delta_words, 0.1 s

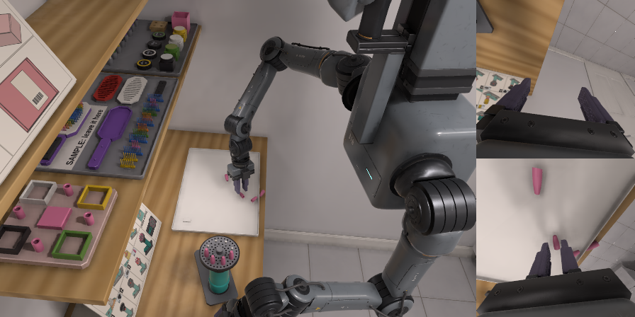R 57 1131 1067, 6 99 -11, 87 0 49, 23. L -10 971 398, -46 88 -12, 13 -6 -99, 94. Base. Camera 1175, 3 67 74, 100 -4 0

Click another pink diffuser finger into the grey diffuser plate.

R down 3 tipaway 0 L right 0 B500500500
